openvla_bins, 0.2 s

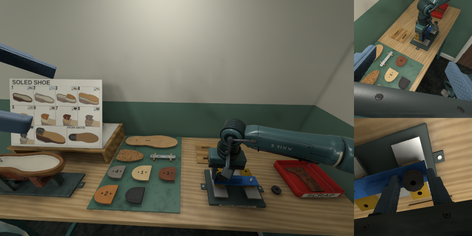R 161 213 500, 1 84 55, -99 -5 10, 42. L -188 -36 178, 72 25 65, 35 68 -64, 110. Base. Camera 531, 0 -84 -54

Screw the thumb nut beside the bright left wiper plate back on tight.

128 128 128 128 59 83 97 128 128 128 128 128 128 255 128 128 128
